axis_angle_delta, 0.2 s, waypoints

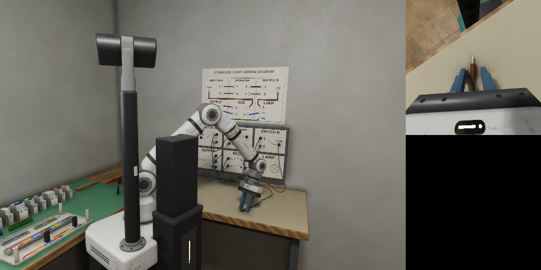R -219 -394 15, 8 37 -92, 98 -21 0, 32. Base. Camera -730 605 556, 61 -78 -16, -79 -62 2

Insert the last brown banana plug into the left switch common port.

position: 0.0 0.0 -0.1; rotation: 0.01 0.99 -0.17 0.1; gripper: 0.0
base: 0.0 0.0 0.0
